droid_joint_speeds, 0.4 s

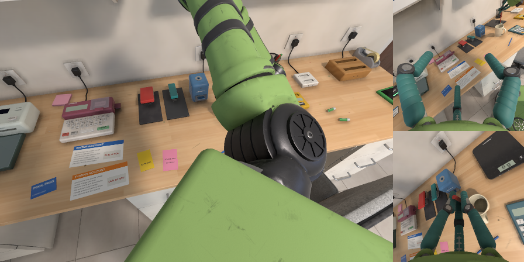R joints 118 32 118 128 144 76 -137, 267 -618 970, 59 -53 -61, -71 -71 -6, 11. L joints 20 36 0 126 -84 71 -20, 438 98 1129, 31 -92 -25, -93 -35 14, 102. Torso joints 758. Camera 89 -61 1417, 31 -49 -81, -85 -53 0

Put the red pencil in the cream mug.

[-0.33, 0.32, 0.49, -0.26, 0.26, 0.01, -0.27, 1.00, 0.00, 0.00, 0.00, 0.00, 0.00, 0.00, 0.00, 0.00, 0.000]
